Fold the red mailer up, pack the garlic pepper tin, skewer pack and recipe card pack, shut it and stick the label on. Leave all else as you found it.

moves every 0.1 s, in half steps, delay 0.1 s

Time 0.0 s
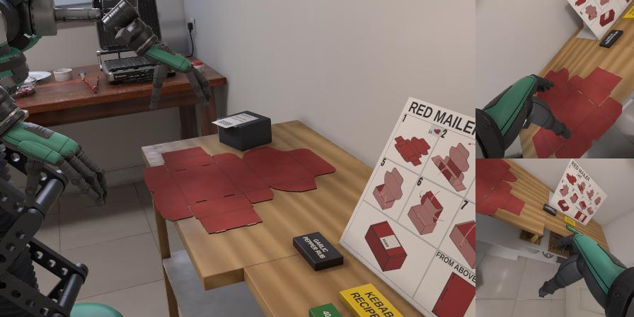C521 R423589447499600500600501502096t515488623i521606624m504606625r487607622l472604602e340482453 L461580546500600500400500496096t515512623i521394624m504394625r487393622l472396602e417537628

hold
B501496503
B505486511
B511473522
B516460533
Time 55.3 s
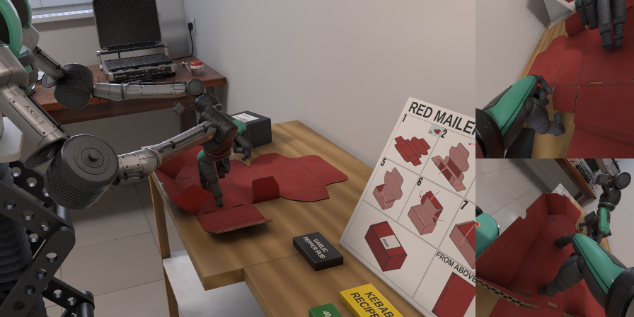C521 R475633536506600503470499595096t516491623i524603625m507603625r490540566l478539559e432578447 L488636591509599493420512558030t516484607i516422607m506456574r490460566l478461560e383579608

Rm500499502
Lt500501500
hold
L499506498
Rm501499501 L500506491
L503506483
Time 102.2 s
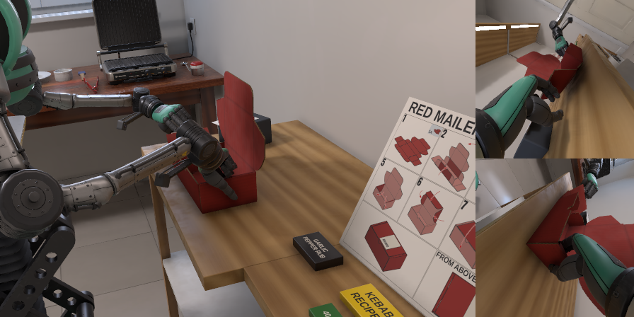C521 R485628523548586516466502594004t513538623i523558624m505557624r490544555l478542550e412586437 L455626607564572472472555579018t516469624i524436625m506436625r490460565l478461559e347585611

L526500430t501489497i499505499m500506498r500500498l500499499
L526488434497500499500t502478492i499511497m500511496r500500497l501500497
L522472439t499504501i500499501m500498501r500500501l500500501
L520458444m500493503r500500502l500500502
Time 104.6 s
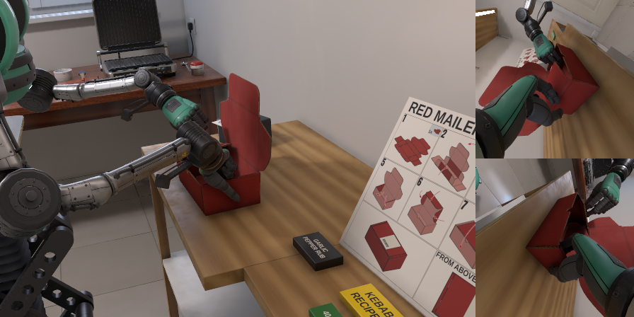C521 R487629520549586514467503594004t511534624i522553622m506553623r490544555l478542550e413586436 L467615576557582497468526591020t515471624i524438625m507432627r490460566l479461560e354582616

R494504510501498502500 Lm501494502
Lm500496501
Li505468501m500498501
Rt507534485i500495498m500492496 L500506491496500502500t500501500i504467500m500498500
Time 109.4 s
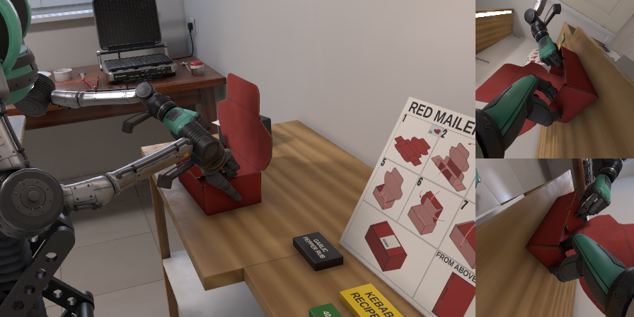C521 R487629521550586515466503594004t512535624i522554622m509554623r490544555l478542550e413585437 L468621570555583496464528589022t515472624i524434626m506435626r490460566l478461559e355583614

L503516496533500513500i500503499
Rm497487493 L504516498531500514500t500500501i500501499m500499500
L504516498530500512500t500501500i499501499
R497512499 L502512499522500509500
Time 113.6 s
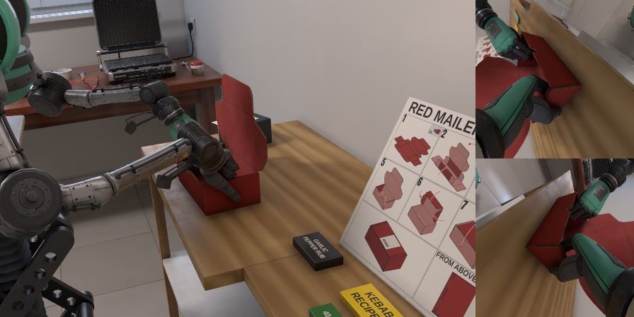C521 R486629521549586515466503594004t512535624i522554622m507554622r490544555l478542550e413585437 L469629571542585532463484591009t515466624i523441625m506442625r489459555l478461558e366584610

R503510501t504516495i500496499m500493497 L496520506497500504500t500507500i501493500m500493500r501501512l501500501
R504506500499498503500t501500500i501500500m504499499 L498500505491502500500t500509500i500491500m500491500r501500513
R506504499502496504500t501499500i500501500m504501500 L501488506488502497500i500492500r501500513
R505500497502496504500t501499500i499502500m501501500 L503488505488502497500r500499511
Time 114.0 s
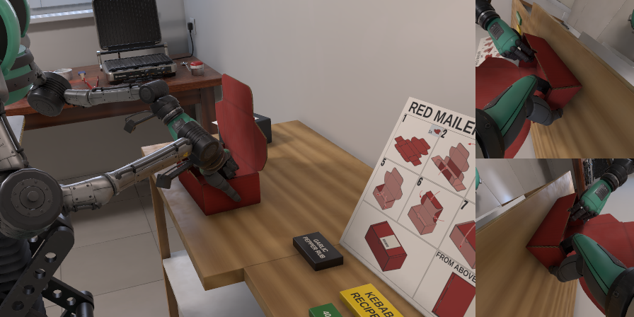C521 R486628521548586516465503594006t512534624i523555623m506555623r490544555l478542550e413585437 L468627571543586528464487592026t515474624i524433625m506433625r491460563l479461559e364584612

R505498497502496504500t500499500i500502500m501502500 L504490503490500498500r499498510
R504496498t500498500i500503500m501503500 L502494499493500499500
Rt501490499i501511501m501511501r500498504l501499503 L502496499495500498500r499498505
R499496498t502490500i501514502m500513502 L500498500495500498500r500499503
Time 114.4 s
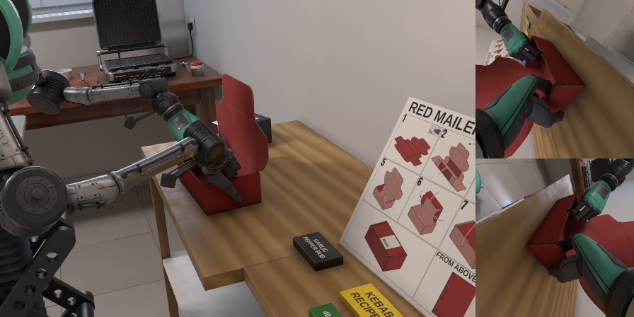C521 R487628521546587518463501593011t512532624i522558623m507558623r490544556l478542550e414585437 L469625571544587523464494593031t515476625i524430626m506430625r490458574l479461559e363583613

R500494500t502493500r500498507l501498506 L500498500495500498500r500501496
R500494500i501505501r500499504l500499503 L500498500496500497500r500502494
R500488500t501500500i500500501r500500504 L500490500495500498500r500502493
R500474500505500502500r500500502l500500502 L499478498492500497500
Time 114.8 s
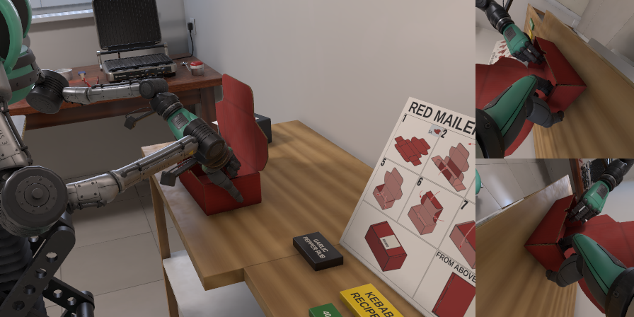C521 R487627521546587518463501593032t514523624i524571625m507570625r490541562l478540556e415585436 L469625571546587520464497593031t515476625i524430626m506430625r490459571l479461559e362583614

R500462500508500503500r500500502 L501468497492500497500
R498458501511500504500m499500501r500500502 L499468498492500497500r500500498
R495448494507504510500t500495500i500505500m499505501l501500502 L496456502490498503500t500505500i500495500m500495500r500500498
R490432483502508523500r500499501 L485442505485492514500r500500498
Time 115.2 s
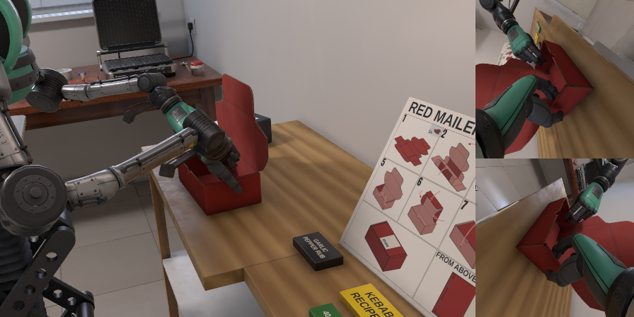C521 R487619521544587522464495593032t515523624i523570625m506570625r490541565l478539558e415583435 L469619570547587515464504593031t515476625i524430626m506430625r490460568l479461559e362582615

R491434476500518529500t500495500i500506500m500505500r500499501 L478440510481486516500
R494456469500528524500t500492500i500508500m500508500 L476460520482480509500t500508500i500493500m500493500
R500480467502534517500t500487500i500513500m500513500 L475480527483474502500t500512500i500488500m500488500
R501490466503536512500t500483500i500516500m500516500e471506485 L475490532483472497500t500515500i500485500m500485500
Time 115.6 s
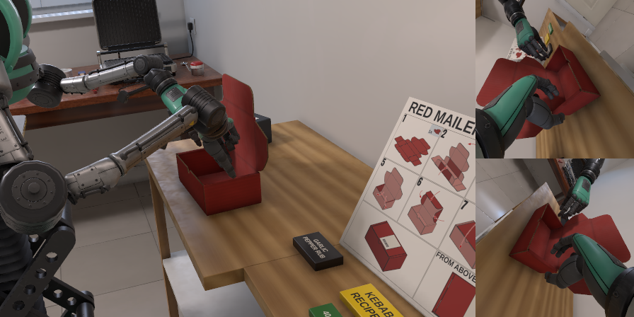C521 R485608516532593517479489597048t515516624i523578626m506578626r490540566l479539559e416581431 L464609573539591509453512587046t515484625i524422626m506422625r490460567l479461559e357580618

R503492465503538510500i500512500m500512500 L476494534484472494500
R503492465503540510500 L477498535486470494500
R505492464503540510500 L479498535485470492500
R505492464503538512500 L478498533485470492500
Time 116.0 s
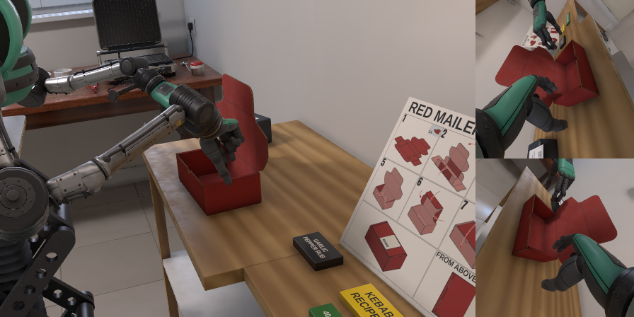C521 R486607508529595511508487599077t515501624i523593626m506592626r490540566l479539559e409582428 L459607580542591506437524574072t515496625i524409626m506410625r490460567l479461559e344579618

R510494466503538512500 L477498535485470492500e440506476
R519498466503538510500 L477498535485470492500e441508469
R530502466503538510500 L478498533486470494500e445508464
R538506464503538510500 L478498533486470494500
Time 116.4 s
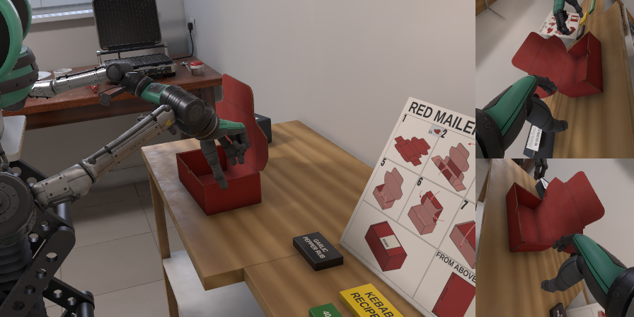C521 R489606501524597506535486593077t515500624i523593626m506593626r490540566l479539559e406583428 L455607587546589505425536556073t515497625i524409626m506409625r490460567l479461559e332580613

R545508465503538512500 L478498533485470492500
R547508464503538512500 L477500535485470492500
R547508464503538510500 L479498535486470494500
R547508464501538511500 L479498535486470494500
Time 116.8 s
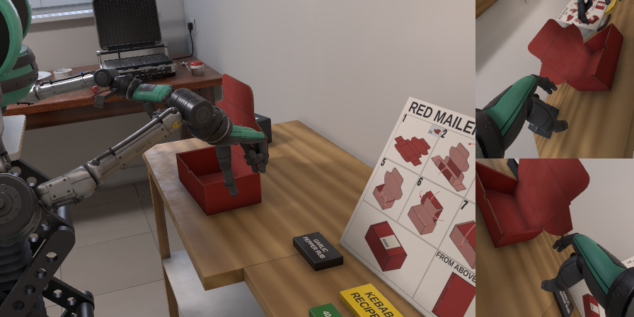C521 R497608494516599503560488579077t515500624i523593626m506593626r490540566l479539559e408584431 L450606594550587506417545534073t515497625i524409626m506409625r490460567l479461559e323582603

R547508464501538511500 L478498533485470492500
R547508464503538510500 L476498534485470492500
R547508464503538510500 L476498534486470494500
R547508464503538510500 L478498533488470493500
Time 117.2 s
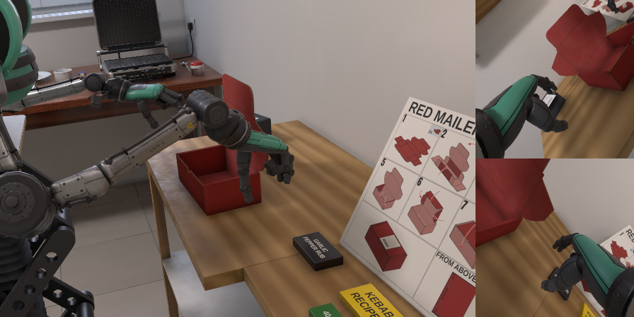C521 R507610486509600500580493560077t515500624i523593626m506593626r490540566l479539559e413585435 L446606601553585507415552511073t515497625i524409626m506409625r490460567l479461559e316584591

R547508464503540510500 L478498533485470492500
R547508464503540510500e528502531 L478498533485470492500
R536506474502530508500 L482498527488476494500
R518504487 Le498502477
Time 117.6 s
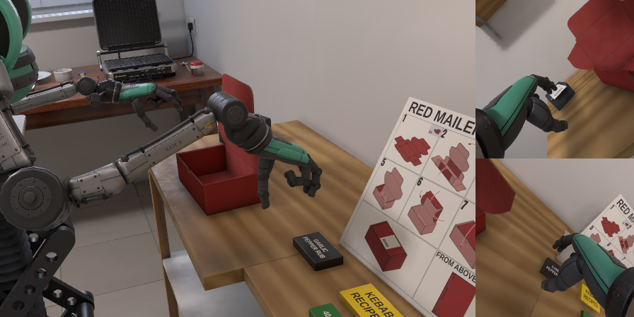C521 R517611479501600501594498535077t515500624i523593626m506593626r490540566l479539559e418585441 L441605608556582510419557487073t515497625i524409626m506409625r490460567l479461559e314585577

R505500496500504500500
hold
hold
B502496500
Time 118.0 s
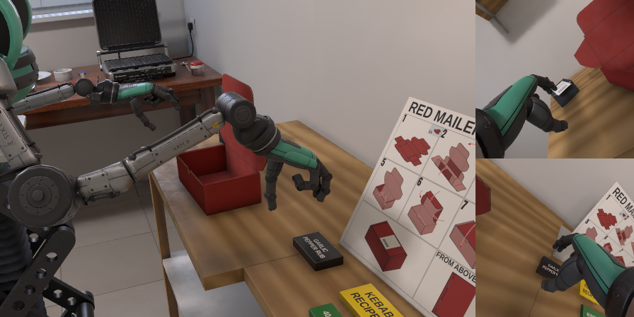C521 R518611478501600501595499532077t515500624i523593626m506593626r490540566l479539559e419585441 L440605609556582511419557484073t515497625i524409626m506409625r490460567l479461559e314585577

B506485500
B511473500
L506498495 B514467500
B512472500
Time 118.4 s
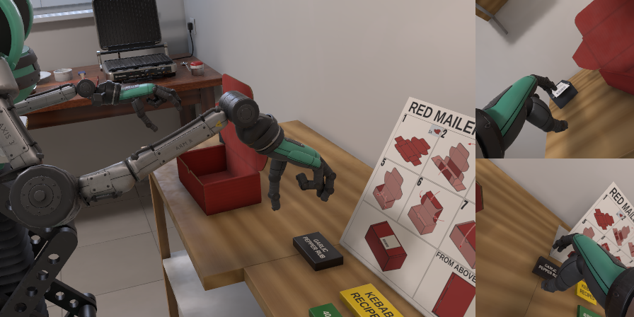C521 R522611473501600501595499532077t515500624i523593626m506593626r490540566l479539559e425585434 L445605604556582510419557484073t515497625i524409626m506409625r490460567l479461559e320585570

B506485500
hold
hold
hold
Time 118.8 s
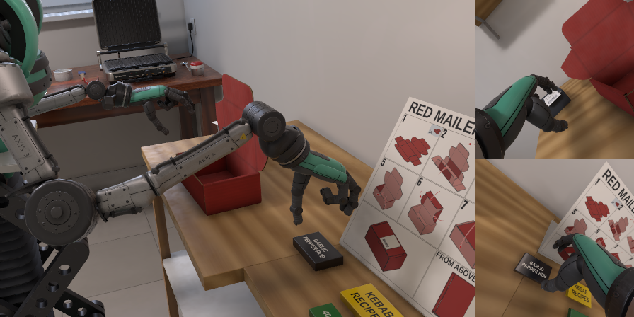C521 R527612467500600501595499532077t515500624i523593626m506593626r490540566l479539559e427585430 L450605598556582511419557485073t515497625i524409626m506409625r490460567l479461559e323585566

hold
hold
hold
hold
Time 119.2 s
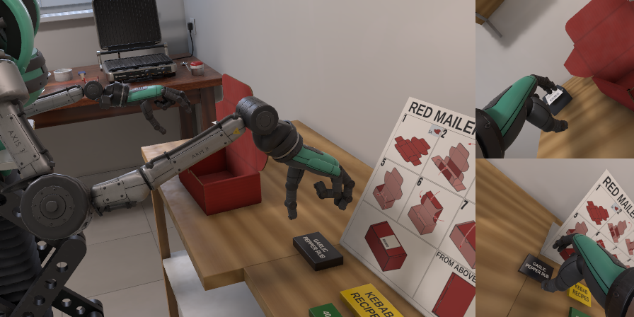C521 R527612467501600501595499532077t515500624i523593626m506593626r490540566l479539559e427585431 L450605598556582511419557485073t515497625i524409626m506409625r490460567l479461559e323585567

hold
hold
hold
R499534498500498500500t500504501i500496500m500497500
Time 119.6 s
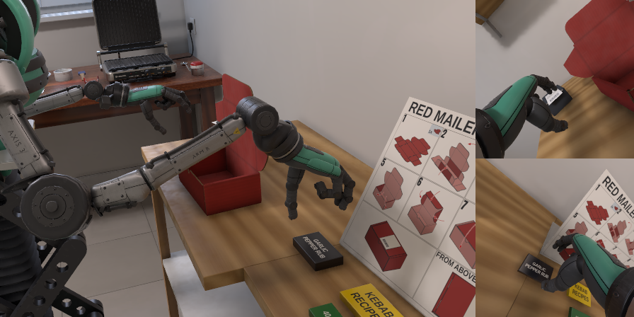C521 R526611468501600501595499532077t515500624i523593626m506593626r490540566l479539559e427585431 L449605599556582511419557485073t515497625i524409626m506409625r490460567l479461559e323585567

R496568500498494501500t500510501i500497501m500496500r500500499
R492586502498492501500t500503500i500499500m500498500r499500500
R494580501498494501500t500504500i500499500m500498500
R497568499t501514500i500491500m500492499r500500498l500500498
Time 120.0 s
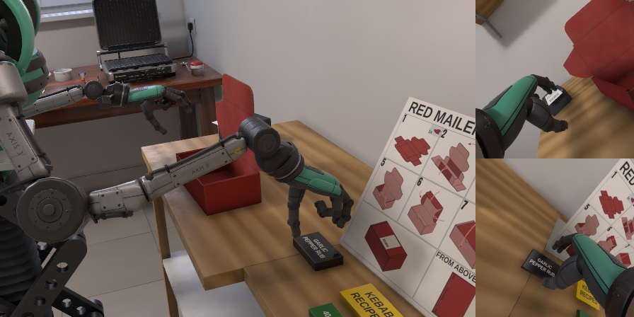C521 R526624468500600500593500536069t515506625i523590626m506590626r490540566l479539559e424586431 L449605598556582511419557485073t515497625i524409626m506409625r490460567l479461559e323585567

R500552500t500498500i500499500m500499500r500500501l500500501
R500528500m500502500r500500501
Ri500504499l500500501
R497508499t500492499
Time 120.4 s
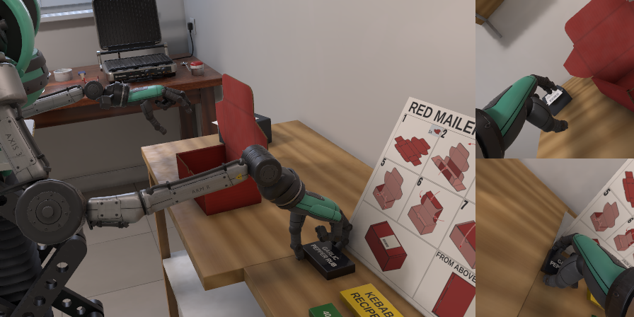C521 R526633468500600500593500536064t515510625i523588626m506588626r490540566l479539560e424587432 L449605598556582511419557485073t515497625i524409626m506409625r490460567l479461559e323585567

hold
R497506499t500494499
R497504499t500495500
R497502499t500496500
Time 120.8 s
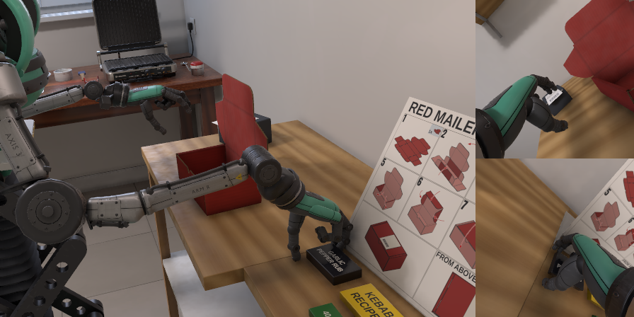C521 R526633468500600500593500536070t515504624i523589625m506590625r490540566l478539559e424587432 L449605598556582511419557485073t515497625i524409626m506409625r490460567l479461559e323585567

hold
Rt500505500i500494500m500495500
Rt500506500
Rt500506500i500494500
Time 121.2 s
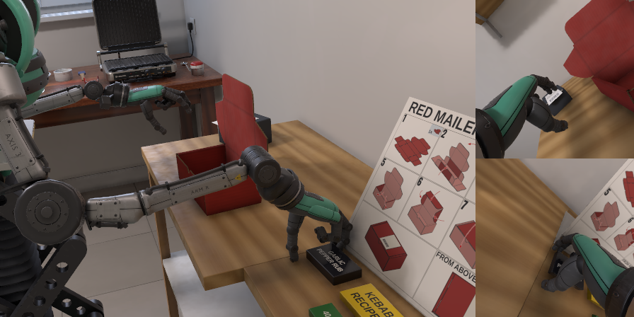C521 R525633468500600500593500536068t515503624i523585625m506587625r490540566l478539559e423587432 L449605598556582511419557485073t515497625i524409626m506409625r490460567l479461559e323585567

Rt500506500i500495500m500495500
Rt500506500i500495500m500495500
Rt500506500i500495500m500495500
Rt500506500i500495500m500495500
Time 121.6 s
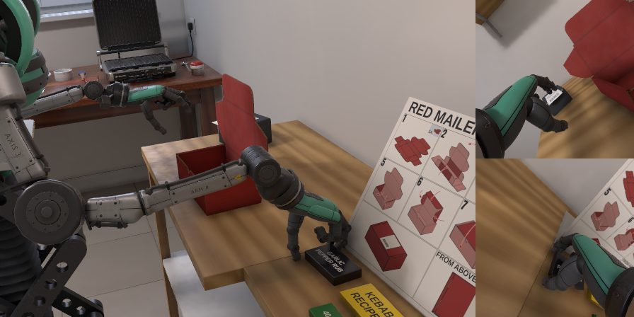C521 R525633468500600500593500536058t515508624i523579625m506583625r490540566l478539559e423587432 L449605598556582511419557485073t515497625i524409626m506409625r490460567l479461559e323585567

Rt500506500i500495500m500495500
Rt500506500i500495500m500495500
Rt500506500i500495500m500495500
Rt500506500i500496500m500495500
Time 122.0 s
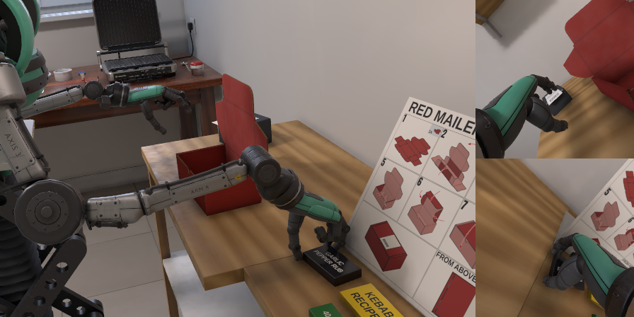C521 R525633468500600500593500536050t515511624i523573625m506579625r490540566l478539559e424587432 L449605598556582511419557485073t515497625i524409626m506409625r490460567l479461559e323585567

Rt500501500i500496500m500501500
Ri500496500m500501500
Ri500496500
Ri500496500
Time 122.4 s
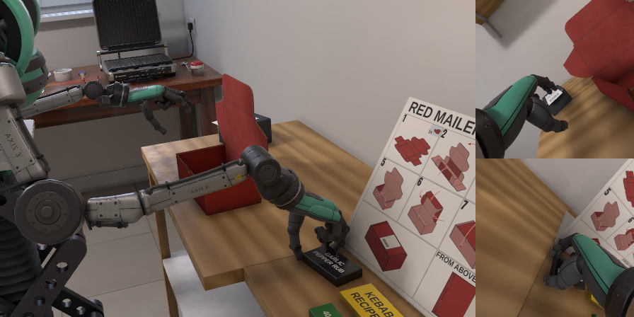C521 R525633468500600500593500536046t515512624i523568625m506578625r490540566l478539559e424587432 L449605598556582511419557485073t515497625i524409626m506409625r490460567l479461559e323585567

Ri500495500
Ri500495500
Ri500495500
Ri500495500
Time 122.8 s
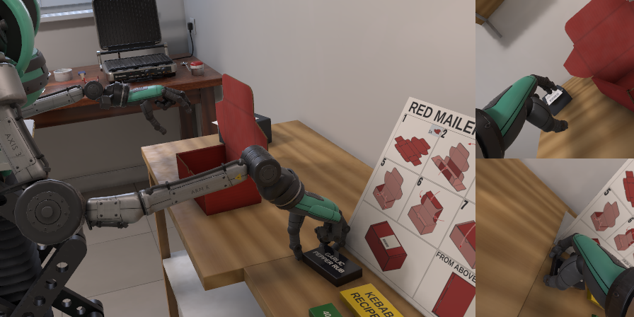C521 R525633468500600500593500536044t515512624i524563626m506579625r490540566l478539559e424587432 L449605598556582511419557485073t515497625i524409626m506409625r490460567l479461559e323585567

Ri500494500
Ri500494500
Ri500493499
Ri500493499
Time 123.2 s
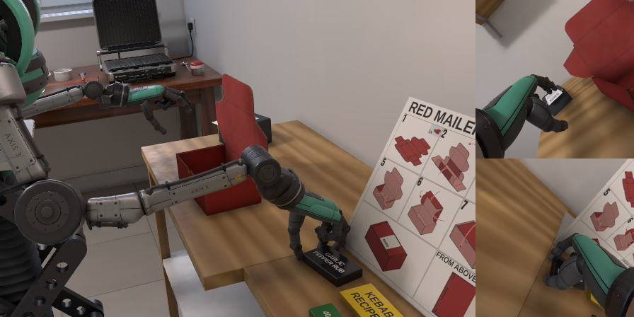C521 R526633468500600500593500536042t515512624i524558626m506579625r490540566l478539559e424587432 L449605598556582511419557485073t515497625i524409626m506409625r490460567l479461559e323585567

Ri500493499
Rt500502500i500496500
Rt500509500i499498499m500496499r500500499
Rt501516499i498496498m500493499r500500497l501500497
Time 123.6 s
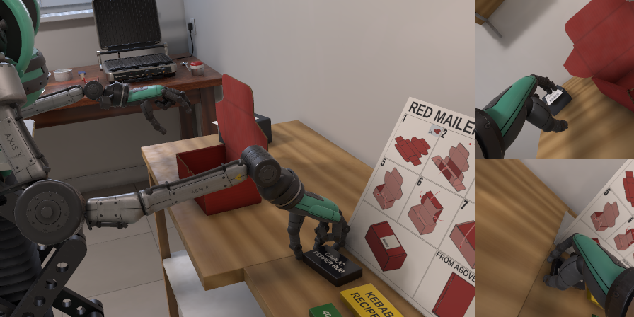C521 R525633468500600500593500536037t515513624i524552625m506578625r490540566l478539559e424587432 L449605598556582511419557485073t515497625i524409626m506409625r490460567l479461559e323585567

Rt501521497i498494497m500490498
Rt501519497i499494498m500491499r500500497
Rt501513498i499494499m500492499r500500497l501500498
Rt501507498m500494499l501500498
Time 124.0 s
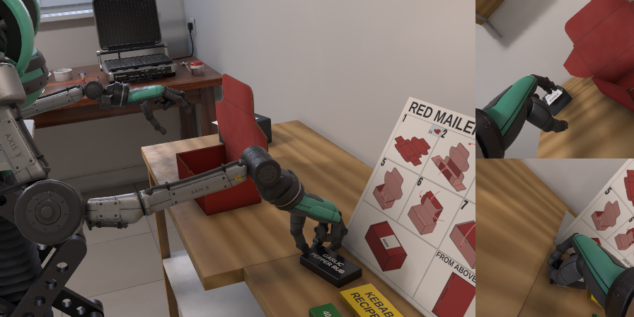C521 R525633468500600500593500536008t516534622i522545623m506568624r490540563l479540556e423587432 L449605598556582511419557485073t515497625i524409626m506409625r490460567l479461559e323585567

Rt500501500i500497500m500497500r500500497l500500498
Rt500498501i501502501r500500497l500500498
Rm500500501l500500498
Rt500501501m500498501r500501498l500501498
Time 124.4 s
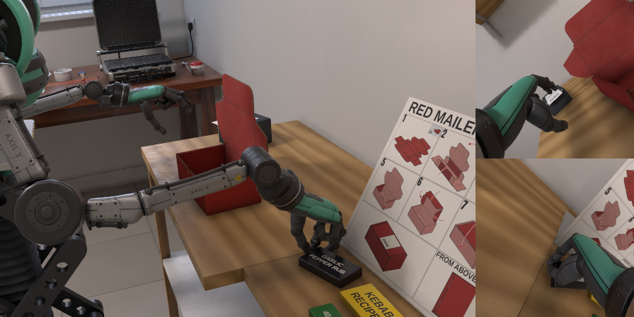C521 R525633468500600500593500536007t516533622i522544624m506565624r490540559l479540554e423587432 L449605598556582511419557485073t515497625i524409626m506409625r490460567l479461559e323585567

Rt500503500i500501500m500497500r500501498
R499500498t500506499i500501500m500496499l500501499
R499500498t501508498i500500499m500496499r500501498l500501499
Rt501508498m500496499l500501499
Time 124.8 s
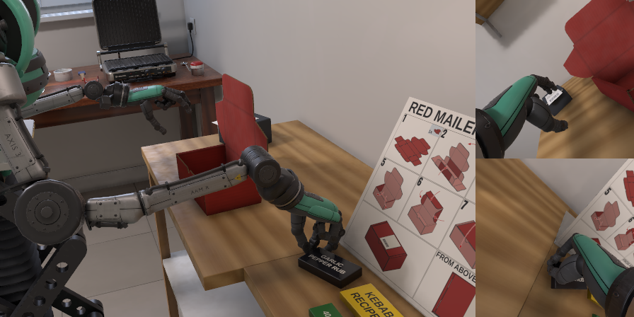C521 R525633467500600500593500536003t515534623i522544623m506561624r490541557l478541552e423587432 L449605598556582511419557485073t515497625i524409626m506409625r490460567l479461559e323585567

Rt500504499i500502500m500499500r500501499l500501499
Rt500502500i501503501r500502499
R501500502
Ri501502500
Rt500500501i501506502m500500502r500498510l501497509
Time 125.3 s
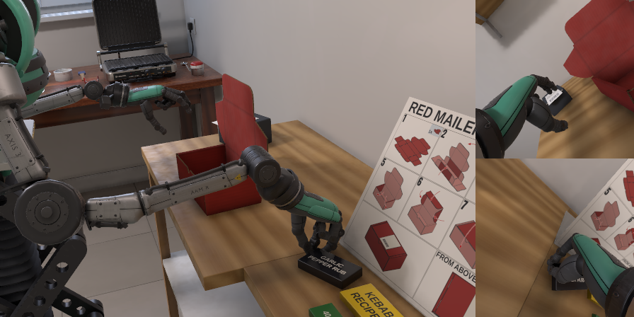C521 R525633468500600500593500536003t515534623i522545624m506560624r490543556l478542551e423587432 L449605598556582511419557485073t515497625i524409626m506409625r490460567l479461559e323585567

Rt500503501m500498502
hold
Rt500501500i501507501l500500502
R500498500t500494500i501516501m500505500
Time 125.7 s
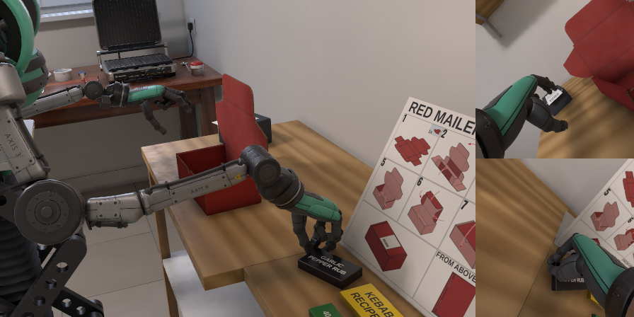C521 R525633468500600500593500536003t515535625i523548625m506559626r490541566l479539560e423587432 L449605598556582511419557485073t515497625i524409626m506409625r490460567l479461559e323585567

R499494503t501487500i501521501m500511500
R498488505t501482500i501522500m500516500
R497484504500498500500t500482500i500519500m500517500
R500480500500494500500t500483500i500519500m500518500
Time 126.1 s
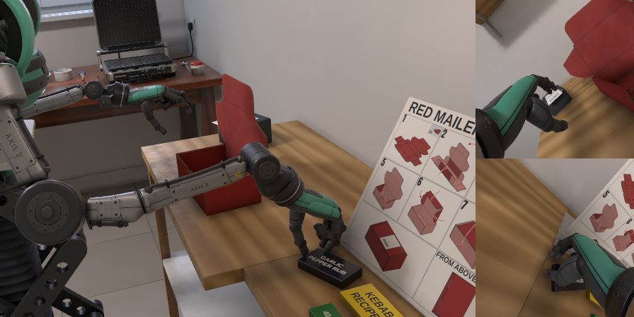C521 R525631468500600500593500537040t515519625i524572626m506574626r490541566l479539560e423587432 L449605598556582511419557485073t515497625i524409626m506409625r490460567l479461559e323585567

R502478495500492500500t500483500i500519499m500518500
R503480492500490500500i500514499
R504482489500490500500
R506482488500488500500
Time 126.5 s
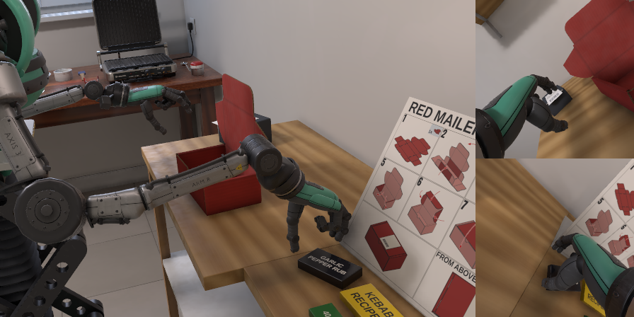C521 R525627467500600500590500543074t515503625i524591625m506592626r490541566l479539560e425586430 L449605598556582511419557485073t515497625i524409626m506409625r490460567l479461559e323585567

R505482487500488500500
R505488482500488500500
R504494480500488500500
R505498478500488500500
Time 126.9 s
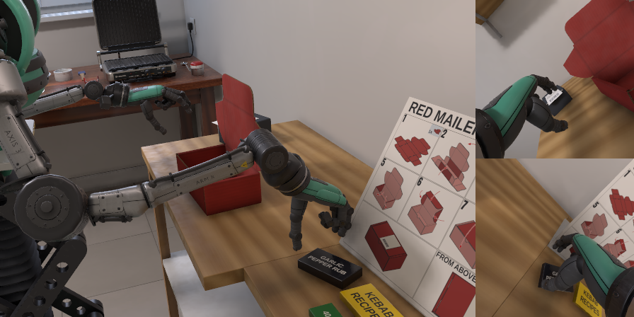C521 R526624464500600500586500550075t515502624i524592625m506592626r490541566l479539560e427583427 L449605598556582511419557485073t515497625i524409626m506409625r490460567l479461559e323585567

R507498477500488500500
R507498477500488500500
R507496477500488500500
R505498478500488500500
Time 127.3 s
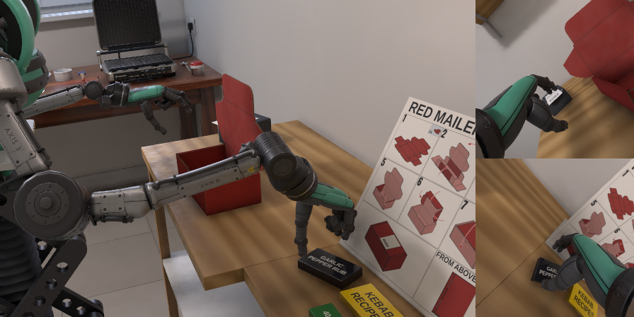C521 R528624459500600500582500558075t515502624i524592625m506592626r490541566l479539560e428581424 L449605598556582511419557485073t515497625i524409626m506409625r490460567l479461559e323585567

R505498478502488499500
R504498476500488500500
R506498475500488500500
R504498485500490500500
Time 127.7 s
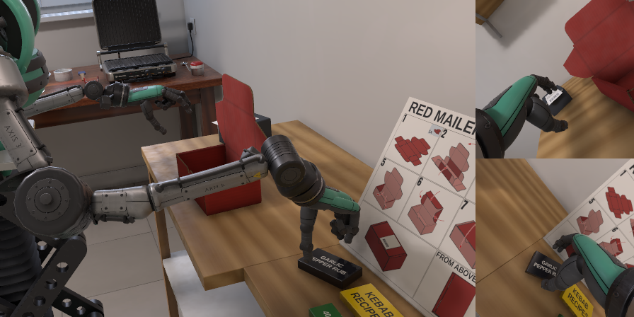C521 R529624454500600500576500565075t515502624i524592625m506592626r490541566l479539560e430579423 L449605598556582511419557485073t515497625i524409626m506409625r490460567l479461559e323585567

hold
hold
R500500500
Rt500501500i500499500m500499500
R501518497
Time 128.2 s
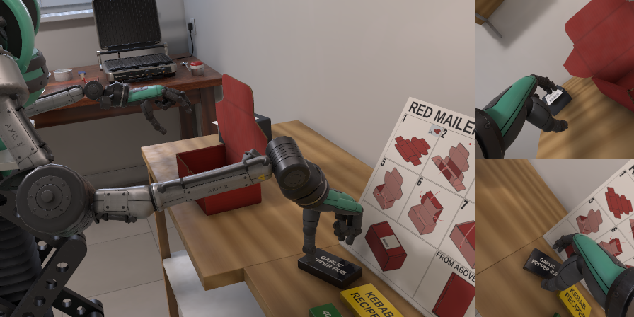C521 R529624453500600500575500566075t515502624i524592625m506592626r490541566l479539560e431579422 L449605598556582511419557485073t515497625i524409626m506409625r490460567l479461559e323585567

R502540495
R502552495
R501544497
R500528500
